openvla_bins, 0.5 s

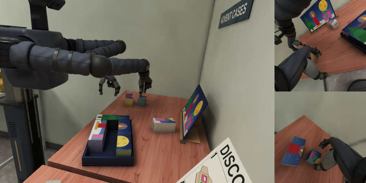R 33 8 1075, -7 95 30, 26 -28 93, 67, tips 15 6 125, 23 88 125, 6 88 125, -10 40 66, -21 39 59. L -164 9 936, -7 95 29, -100 -6 -2, 67, tips 15 -6 125, 23 -87 125, 6 -88 125, -10 -40 66, -21 -39 60. Base. Camera 418, 7 -95 -31

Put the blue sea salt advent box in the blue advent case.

128 141 132 128 128 128 151 128 131 128 128 122 128 128 122 128 128 128 128 128 128 128 128 128 128 128 130 129 177 128 128 128 128 128 128 128 128 128 128 128 128 128 128 128 128 128 128
